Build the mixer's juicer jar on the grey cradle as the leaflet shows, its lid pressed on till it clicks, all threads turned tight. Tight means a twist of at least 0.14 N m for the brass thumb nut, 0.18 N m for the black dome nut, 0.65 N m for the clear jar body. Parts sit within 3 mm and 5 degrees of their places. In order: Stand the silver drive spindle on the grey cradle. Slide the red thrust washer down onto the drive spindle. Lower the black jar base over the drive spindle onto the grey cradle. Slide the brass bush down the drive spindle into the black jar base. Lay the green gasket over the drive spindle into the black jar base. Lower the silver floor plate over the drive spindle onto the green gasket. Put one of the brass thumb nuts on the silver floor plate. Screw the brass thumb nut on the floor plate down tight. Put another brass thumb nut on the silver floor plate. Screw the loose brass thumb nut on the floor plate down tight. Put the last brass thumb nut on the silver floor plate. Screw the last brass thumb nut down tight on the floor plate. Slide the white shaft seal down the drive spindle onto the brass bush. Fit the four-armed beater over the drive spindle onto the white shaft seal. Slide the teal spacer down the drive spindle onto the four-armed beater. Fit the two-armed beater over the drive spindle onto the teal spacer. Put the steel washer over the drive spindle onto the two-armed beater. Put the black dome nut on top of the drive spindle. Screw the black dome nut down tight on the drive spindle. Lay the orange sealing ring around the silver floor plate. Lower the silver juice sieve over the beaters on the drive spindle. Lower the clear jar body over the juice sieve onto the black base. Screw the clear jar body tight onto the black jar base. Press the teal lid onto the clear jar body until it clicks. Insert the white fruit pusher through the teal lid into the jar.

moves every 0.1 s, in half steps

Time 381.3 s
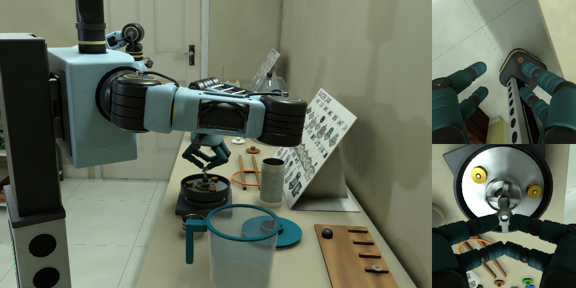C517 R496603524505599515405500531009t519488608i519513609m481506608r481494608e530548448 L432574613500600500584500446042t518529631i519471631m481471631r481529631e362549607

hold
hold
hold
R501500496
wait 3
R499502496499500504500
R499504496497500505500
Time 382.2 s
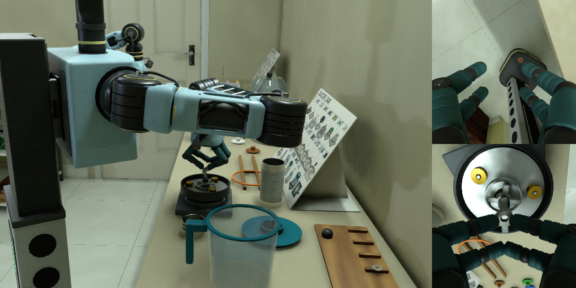C517 R496603524504599515405499531009t519488608i519513609m481506608r481494608e530548448 L432574613500600500584500446042t518529631i519471631m481471631r481529631e362549607

R499506496497500505500
R500510498497500505500
R498512498t500503499i500493494
R498514498
hold
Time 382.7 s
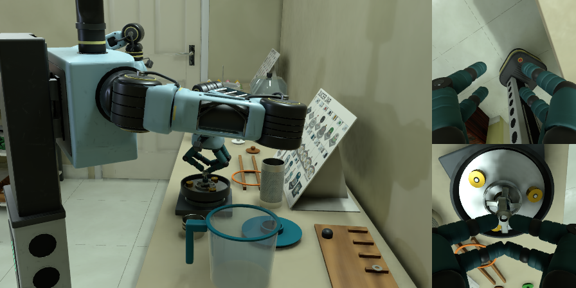C517 R496605523501599513405497531009t519487609i519513608m481506608r481494608e529550448 L432574613500600500584500446042t518529631i519471631m481471631r481529631e362549607

hold
hold
Rt500505497i500495497
hold
hold
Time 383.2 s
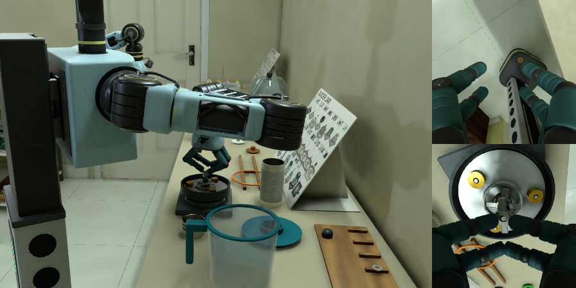C517 R496606523501599513405497531009t519487610i519512607m481506608r481494608e529550448 L432574613500600500584500446042t518529631i519471631m481471631r481529631e362549607

R500506498
R500512498
R498516498
R498516498t500504497i500496498m500496497r500504497
Rt500501499i500499499m500499499r500501499
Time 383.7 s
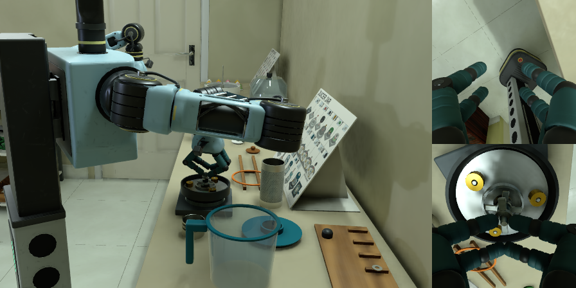C517 R496608523501599513405497531009t519487610i519513608m481506608r481494608e529551448 L432574613500600500584500446042t518529631i519471631m481471631r481529631e362549607

Rt500499500i500501500m500501500r500499500
Rt500496500i500503500m500503500r500497500
Rt500494500i500505500m500505500r500495500
Ri500505501m500510500r500489500
Ri500503501m500509501
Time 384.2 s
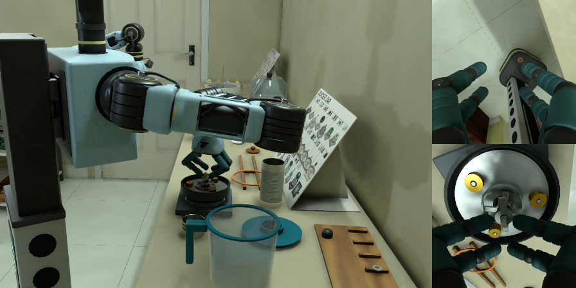C517 R496609523501599513405497531019t519481610i519517608m481513608r481487608e529551448 L432574613500600500584500446042t518529631i519471631m481471631r481529631e362549607

Rm500507501
Ri500501501
Rr500498501
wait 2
R500482498
R501464496t500501500i500499500m500499500r500501500
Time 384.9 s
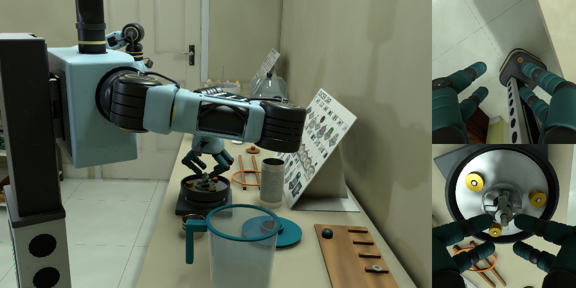C517 R496607523501599513405497531021t519481610i519518609m481518609r481481609e529551448 L432574613500600500584500446042t518529631i519471631m481471631r481529631e362549607

R504450493500502500500
R511450488500504500500
R526462473500510500500
R544480458500518500500
R564494438498526500500
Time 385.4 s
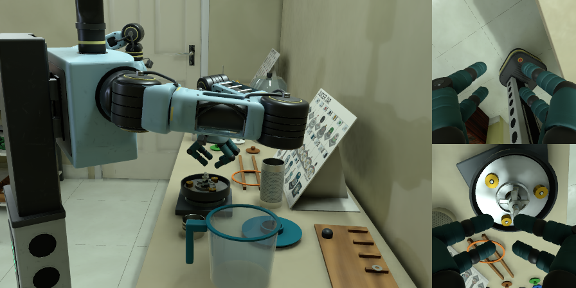C517 R501600519502599514407497537019t519482610i519517609m481517609r481482609e529548443 L432574613500600500584499446042t518529631i519471631m481471631r481529631e362549607

R580502423498532500500
R593506411498536500500
R600508405498540500500
R602508403496542499500e459488395
R603508401496542499500e455484404
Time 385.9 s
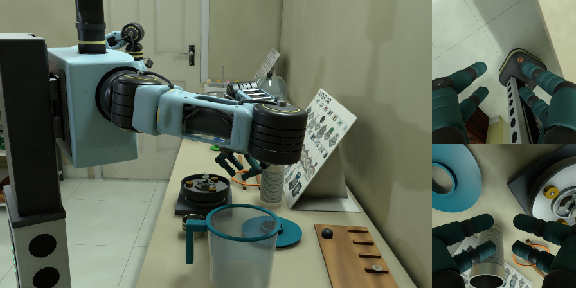C517 R520601502505599512420497560019t519482610i519517609m481517609r481482609e524547421 L432574613500600500584499446042t518529631i519471631m481471631r481529631e362549607

R605506402496542499500
R605508402496542499500
R604508404496542499500
R602508403496542499500
R602508403498542500500
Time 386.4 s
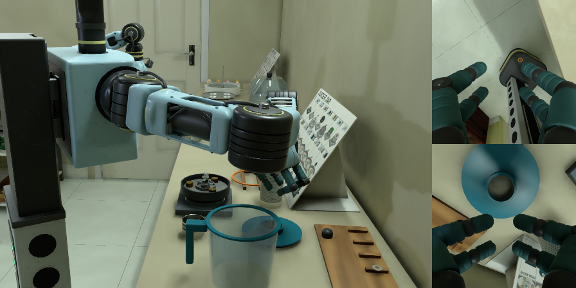C517 R541603482507599508441498581019t519482610i519517609m481517609r481482609e515545406 L432574613500600500584500446042t518529631i519471631m481471631r481529631e362549607

R603506401498542500500
R605506402498540500500
R604508404496540499500
R604508404496542499500
R604508406496542499500
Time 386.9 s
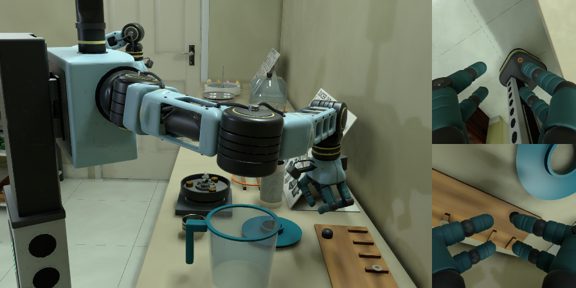C517 R563604463508600504466498594019t519482610i519517609m481517609r481482609e510544401 L433574613500600500584500446042t518529631i519471631m481471631r481529631e362549607

R604506404498542500500
R602508405498540500500
R599510409498540500500
R592518415498536500500e527502528
R574532432498530500500
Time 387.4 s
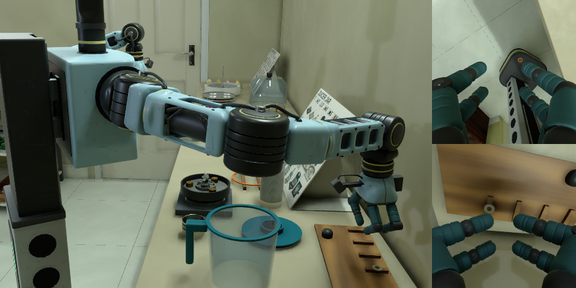C517 R583607444507600502493499600019t519482610i519517609m481517609r481482609e513545404 L433574613500600500584500446042t518529631i519471631m481471631r481529631e362549607

R556548449497522497500
R533554468497514497500
R517552485
R507540495
R502528500
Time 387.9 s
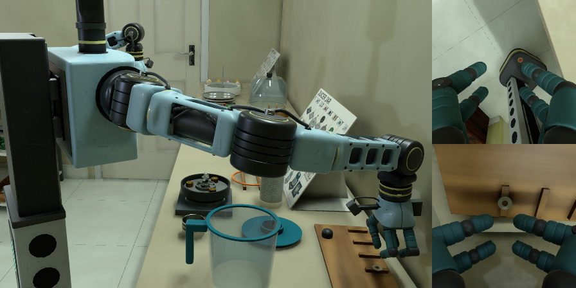C517 R589616439507600500501500600019t519482610i519517609m481517609r481482609e516547408 L433574613500600500584500446042t518529631i519471631m481471631r481529631e362549607

R500516500
hold
hold
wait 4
R496498501
hold
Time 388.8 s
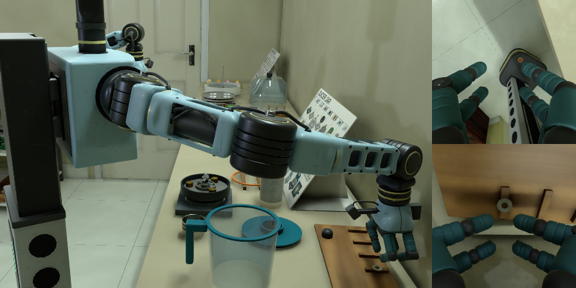C517 R589618439508600500501500600019t519482610i519517609m481517609r481482609e516548408 L433574613500600500584500446042t518529631i519471631m481471631r481529631e362549607

R498498502
hold
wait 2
R498512500
R496524499
R496534499
